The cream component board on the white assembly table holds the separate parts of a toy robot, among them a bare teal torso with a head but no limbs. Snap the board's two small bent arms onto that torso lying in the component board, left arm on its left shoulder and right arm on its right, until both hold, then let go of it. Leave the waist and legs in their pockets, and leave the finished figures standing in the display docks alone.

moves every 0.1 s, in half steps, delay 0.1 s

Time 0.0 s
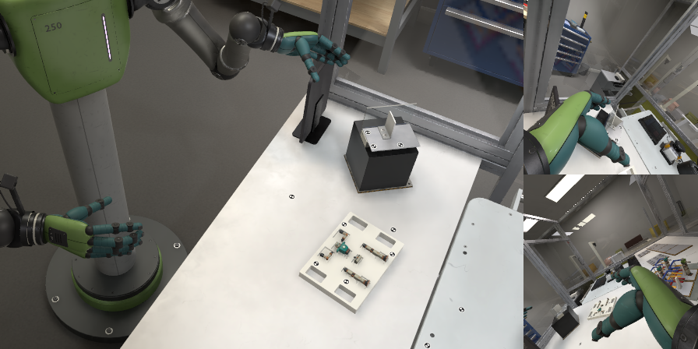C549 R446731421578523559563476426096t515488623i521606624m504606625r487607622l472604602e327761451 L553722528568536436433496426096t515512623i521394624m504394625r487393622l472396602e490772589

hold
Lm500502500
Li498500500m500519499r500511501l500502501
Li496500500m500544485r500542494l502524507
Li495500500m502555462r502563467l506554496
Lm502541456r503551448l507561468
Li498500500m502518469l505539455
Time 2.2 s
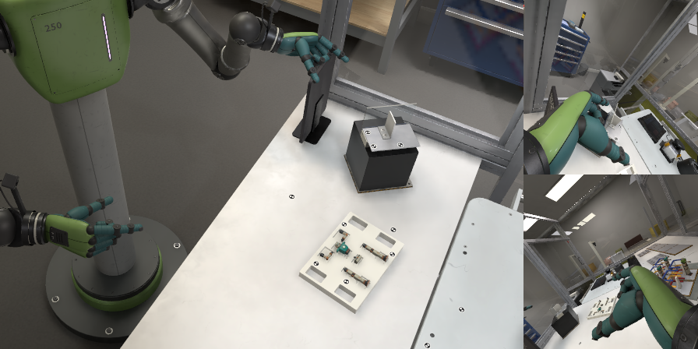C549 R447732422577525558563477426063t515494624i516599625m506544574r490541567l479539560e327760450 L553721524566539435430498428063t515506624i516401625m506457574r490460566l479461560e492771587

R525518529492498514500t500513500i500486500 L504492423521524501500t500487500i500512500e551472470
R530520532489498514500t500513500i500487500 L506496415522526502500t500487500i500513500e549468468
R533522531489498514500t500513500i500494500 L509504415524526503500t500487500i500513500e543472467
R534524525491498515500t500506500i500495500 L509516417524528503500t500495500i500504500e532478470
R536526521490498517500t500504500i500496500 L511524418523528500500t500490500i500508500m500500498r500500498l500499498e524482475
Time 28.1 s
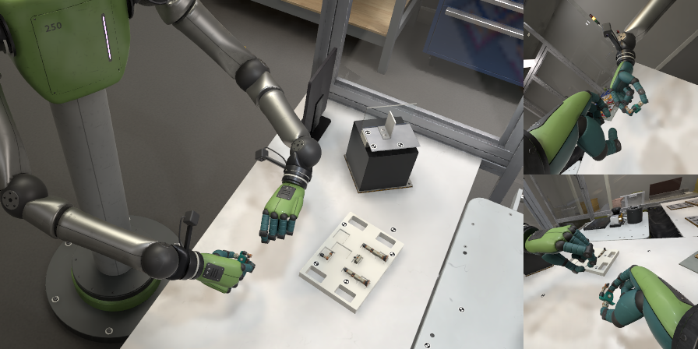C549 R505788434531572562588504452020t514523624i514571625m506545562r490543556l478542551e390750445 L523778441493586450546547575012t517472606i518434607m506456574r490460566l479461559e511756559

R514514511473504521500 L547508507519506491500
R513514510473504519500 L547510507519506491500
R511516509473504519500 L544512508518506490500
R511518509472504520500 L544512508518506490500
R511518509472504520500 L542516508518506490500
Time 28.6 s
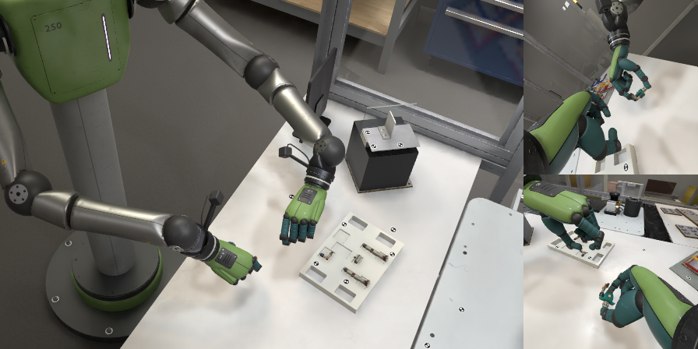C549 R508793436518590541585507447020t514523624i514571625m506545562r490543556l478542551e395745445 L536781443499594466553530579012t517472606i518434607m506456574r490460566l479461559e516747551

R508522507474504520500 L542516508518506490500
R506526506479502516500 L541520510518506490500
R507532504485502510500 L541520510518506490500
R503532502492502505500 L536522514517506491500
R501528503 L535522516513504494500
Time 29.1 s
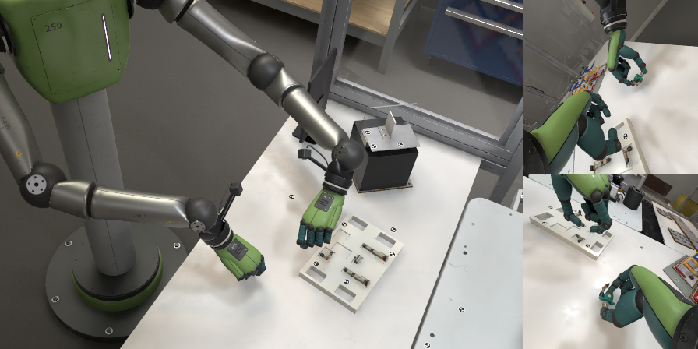C549 R509799437506597523582508444020t514523624i514571625m506545562r490543556l478542551e401743448 L547786446506598480559513579012t517472606i518434607m506456574r490460566l479461559e517741544

R500522500 L530522516508502495500
R500516500 L522518513
R500510500 L514512511
R502504501 L510508506
hold
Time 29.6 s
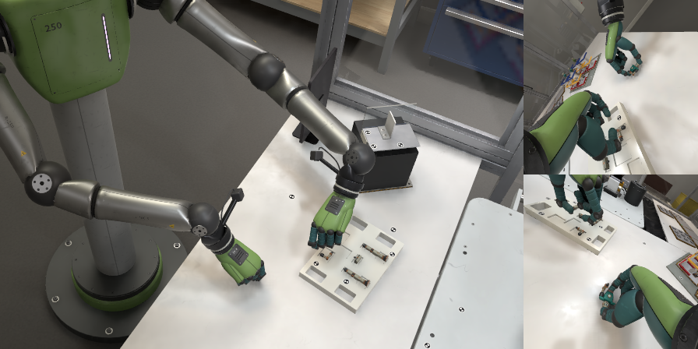C549 R509805437505597522582508443020t514523625i515571625m506545562r490543556l478542551e402745450 L554791450509599486561506579012t517472606i518434607m506456574r490460566l479461559e518738540

hold
R500502500
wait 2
Rt501515497i502486497
Rt500505500i501498501m500499502
Rt501489502i500514502m500499505r500499502l500500501
Rt500474501i499529500m500498508r500498506
Rt500471499i500532497m500500506r500498508l501497505
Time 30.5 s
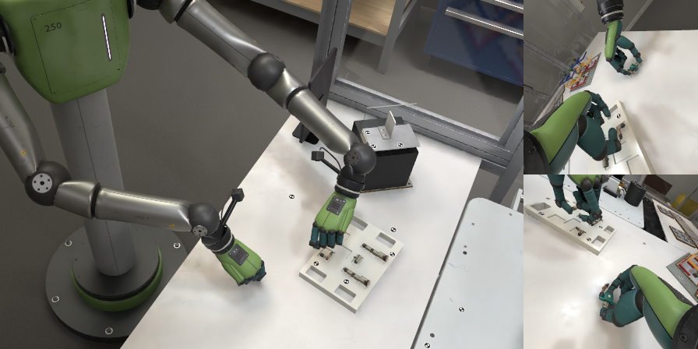C549 R510805437506597522582508443027t514518626i515576627m506544566r490542557l478542551e402745450 L555791450509599486561506579012t517472606i518434607m506456574r490460566l479461559e518738540

Rt501478497m500500506l501498505 L500500500
Rt501487497i501511497m500500505r500499505
Rr500500502l500500502
Rl500500502
Ri500499501
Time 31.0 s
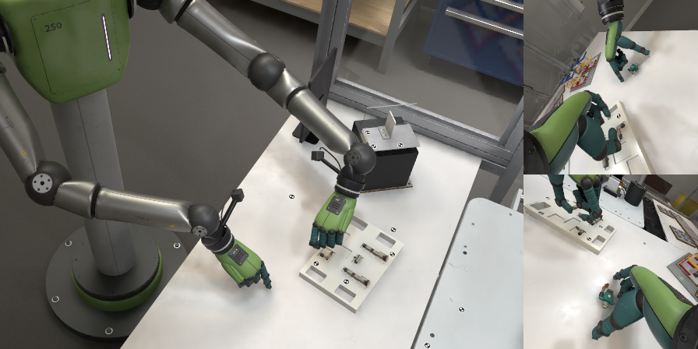C549 R509805437505597522582508443072t515488623i515607623m506543575r490540566l478539557e402745450 L555791450509599486561506579012t517472606i518434607m506456574r490460566l479461559e518738540

R500490500t500505501i500493502l501500503 Lt500499500
R497470498t500510501i500488502e494486483 Lt500497499i500502499m500500499r500500499
R490450494497496501500t500512501i500485501 Lt500498500i499502500m500500501r499500500
R478438487494492499500t500511499i500486495 Lt500499500i499501500m500500501r499500500
R466438482489484496500t500511494i500488488 Lt500497499i500502499m500500499r500500499l500500499
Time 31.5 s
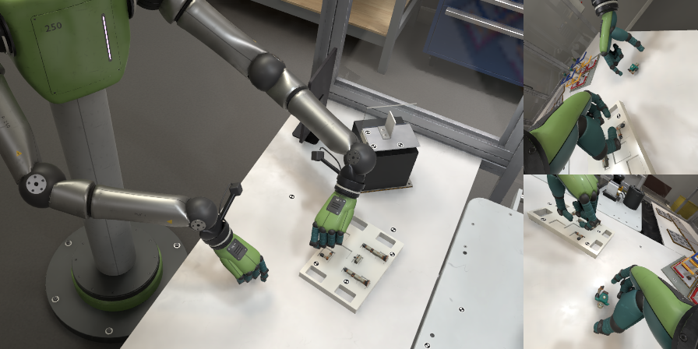C549 R507795435505598520584506446051t515501624i515589624m506543575r490540566l479539560e399742445 L555791450509599486561506579010t517470606i518435607m506456574r490460566l478461559e518738540

R458450477482478494500t500512486i501489483 Lt500501500i500500501m499500500r501500500l501500500
R454462475480474495500t500511484i501490488 Lt500499500i500502500m500500499r500500499
R451472473478472494500t500509488i501490494 Lt500500501i500501501m500500501r500500501l500500501
R447478471478472494500t501511494i501490499 L501508498t500499500i500502499
R446484470479472492500t501510498i501488500e432488466 L501520491499500497500i500501500
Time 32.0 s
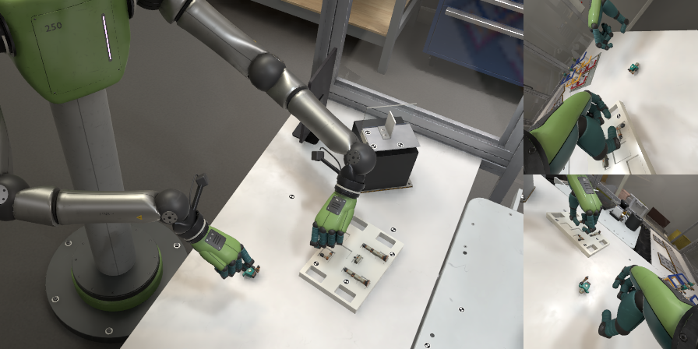C549 R495785428509600502594493467024t516518607i517571608m506543575r490540566l479539560e382740434 L555792450509599486561506579007t517469606i518437608m506457574r490460566l478461560e517738540

R445488467479472492500t502511499i501495500 L503532488497500494500
R443490466479472492500i501495500 L500538488493500491500t500500501
R444494469478474494500t500505500 L500538493493500491500
R443498466478474494500t499498500i500498499 L502532497495500492500
R443500466479472492500t499498499i500496498m500500498r500500499l500500498 L502524497497500494500
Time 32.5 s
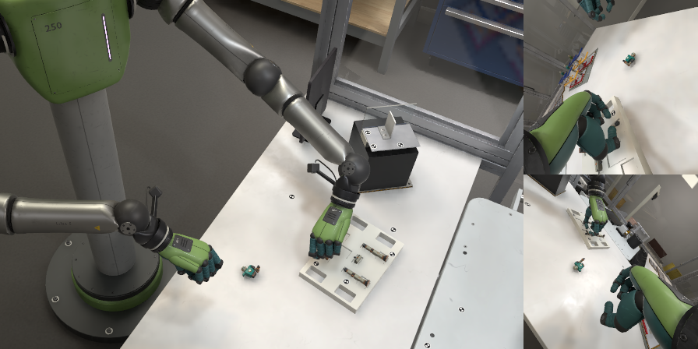C549 R480783418517597484598482495009t517529606i518563608m506543575r490540566l479539560e363737428 L556801448515597482562505578007t517469607i518437608m506457574r490460566l478461560e515741538

R443502466479472492500t501501500i500499500m500500499r500500501l500500499 L499518497496500495500
R443504466480474495500t501500500i500499500r500500501 L498512499
R443504464478474494500t501503499i501498499m500500499r500500499l500500499 L500508500
R448506469481474493500t499500500i500501500m500500501r500499500l500500501 L500504500
R457506475485480494500t500502501r500499500
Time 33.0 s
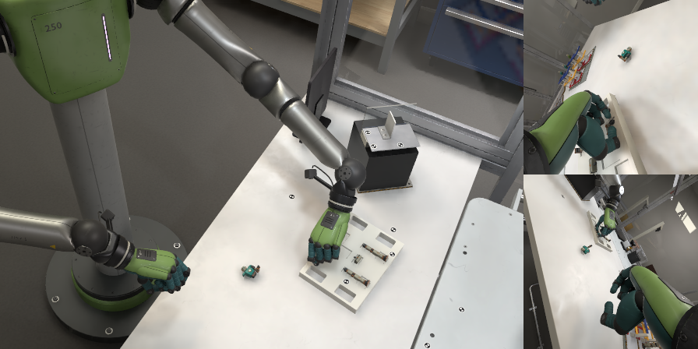C549 R466783409528592472595478521008t518530606i518561607m506543573r490540565l479539558e349733426 L555804447517596480562505578007t517469607i518438607m506457574r490460566l478461560e514743538

R470504480489486496500t500501501r500500501 Li500499501
R480504486492490498500
R487504490494494499500e490488497
R495502497e497492498
hold
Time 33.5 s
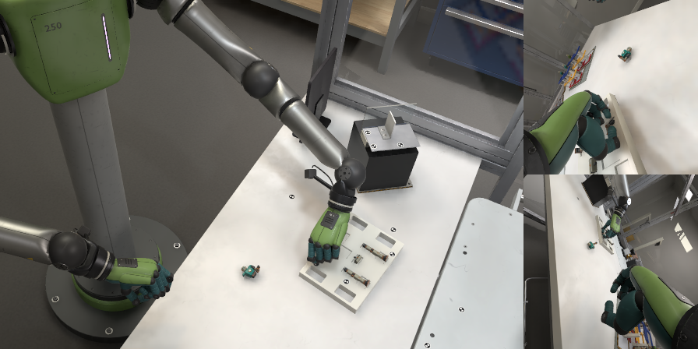C549 R460784405534588467592477533007t518531607i518563607m506543574r490540566l478539560e341729425 L555804447517596480562505578007t517469607i518437607m506457574r490460566l478461560e514743538

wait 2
Lt500495500i500504501
L499502502
Li500505500
L501504503i500505500
Li500505500
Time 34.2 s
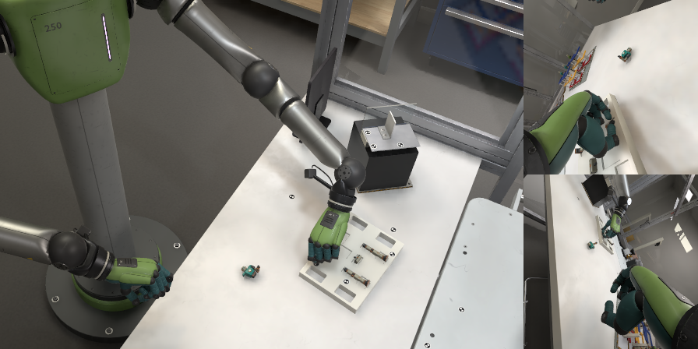C549 R460784405534588467592477533007t518531607i518563607m506543574r490540566l478539560e341729425 L555804447517596480562505578001t517464607i518441608m506457574r490460566l478461560e514743538

Lt500499500i500501500
R500500500 Lt500502499
Lt501499498i501502499m500500499r500500499l501500499
Lt501497497i501505498m500500497r500500497l501500497
hold
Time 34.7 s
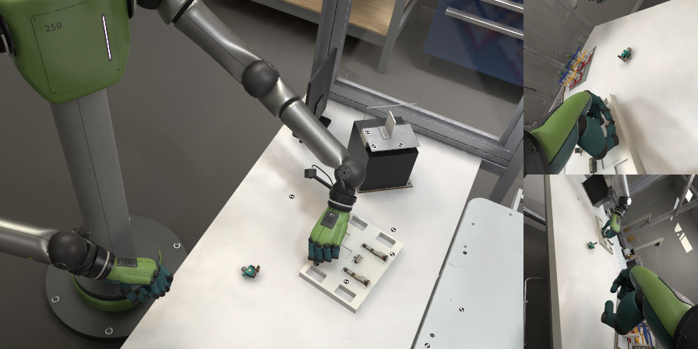C549 R460784405534588467592477533007t518531607i518563607m506543574r490540566l478539560e341729425 L555804448517596480562505578000t518465606i519443607m506456574r490460566l479461559e514743539

Lm500500497r500500497l501500497
Li500504499m500500497r500500497l501500497
Lm500500497
Lt500496499m500500497r500500497l500500498
Lm500500497r500500497l500500498
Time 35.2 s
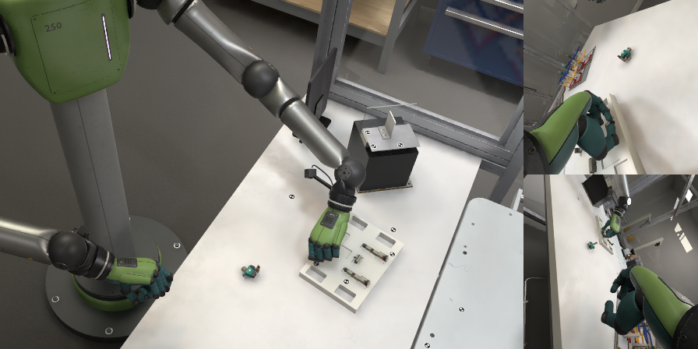C549 R460784405534588467592477533007t518531607i518563607m506543574r490540566l478539560e341729425 L555804448517596480562505578000t518465606i519444607m506456569r490460561l479461555e514743539

hold
Li501504498m500500497r500499498l500499498
hold
hold
L500500500m500499498r499499499l500499499
L500498500
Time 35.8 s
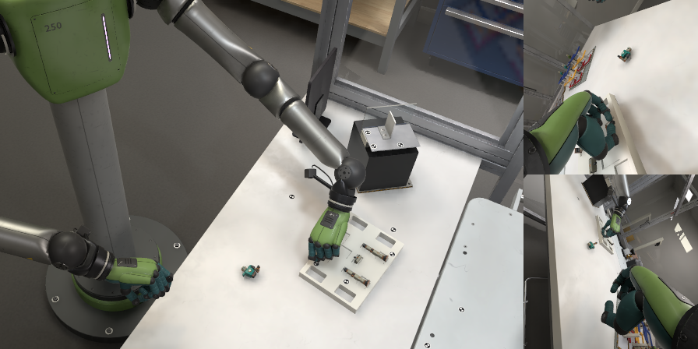C549 R460784405534588467592477533007t518531607i518563607m506543574r490540566l478539560e341729425 L555804448517596480562505578000t518464606i519444607m506456564r490459558l479460552e514743539

L501492498r500499499l500499499
L499484497t500498499i500502499m500500501r500499500l500500501
L494472494m500500503r500499501l500500502
L486464492r500500502e512492514
L473456486m500501503r500500502l501501502
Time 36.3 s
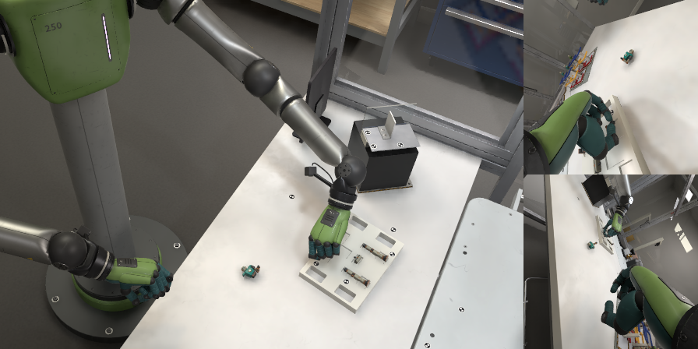C549 R460784405534588467592477533007t518531607i518563607m506543574r490540566l478539560e341729425 L554799447517596480562505578000t517464606i519444608m506455565r490458558l478459552e516742541

L457452479500502500500
L437456472500506500500
L426464468500510500500
L419474468502512501500
L415482466501512503500
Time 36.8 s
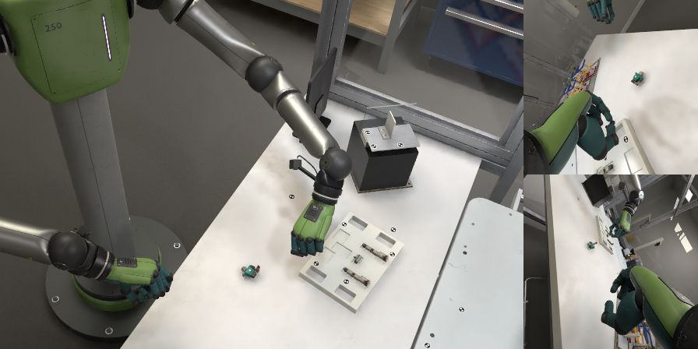C549 R460784405534588467592477533007t518531607i518563607m506543574r490540566l478539560e341729425 L539788440517596479566505575000t517464606i519444608m506457567r490458559l479460554e516743542

L414490465499510502500
L413496467500510500500m500500501r500501501l500500501
L414500468500512500500
L413506467499512502500
L414514468499512502500e480510474
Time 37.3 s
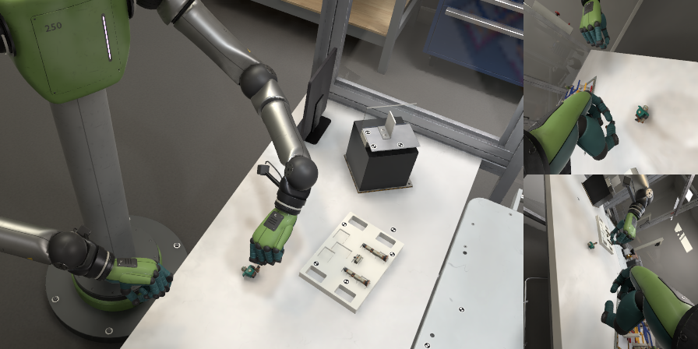C549 R460784405534588467592477533007t518531607i518563607m506543574r490540566l478539560e341729425 L518787432514597478573505569000t517464606i519444608m507457568r490459560l479460555e512746538

L413520470500512500500
L416526469500512500500
L418536470501510503500
L425546474500508500500
L436554478500506500500
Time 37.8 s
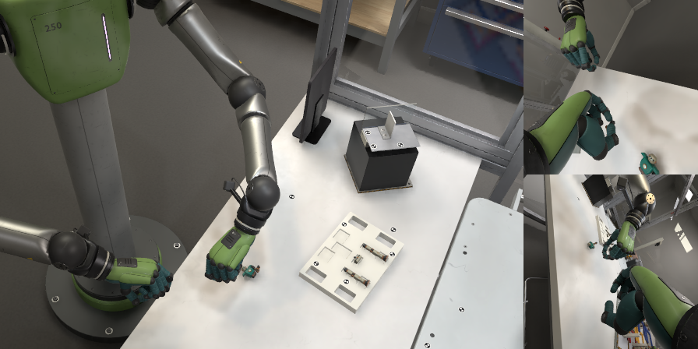C549 R460784405534588467592477533007t518531607i518563607m506543574r490540566l478539560e341729425 L494793424511597477579506561000t517464606i519444608m507457568r490459560l478460555e504750530

L452554483
L473548491
L486538496
L496526500
L498516499
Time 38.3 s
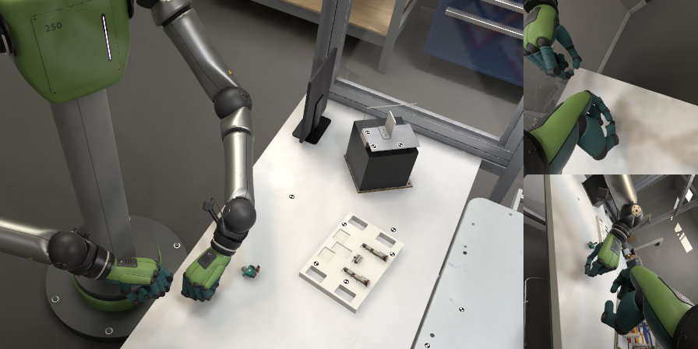C549 R460784405534588467592477533007t518531607i518563607m506543574r490540566l478539560e341729425 L483806420510597477581506558000t517464606i519444608m507457568r490459560l478460555e496755526

L500508500
L500504500
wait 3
Lt500499500
Li500501500
Lt500501500i500499500
Lt500501500i500498500
Lt500502500i500498500
Lt500503500i499497500
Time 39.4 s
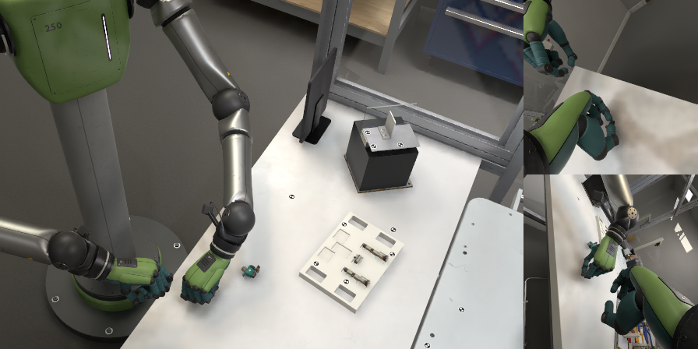C549 R460784405534588467592477533007t518531607i518563607m506543574r490540566l478539560e341729425 L483808420510597476581506558001t517466606i519442608m507457568r490459560l478460555e496755526

Lt500506500i499493500m500500501r500500501l500500501
Lm500500502r500500502l500500502
Lt500503500m500501503r500501503l501501503
Lm500500505r500501503l501501503
Lr500500502
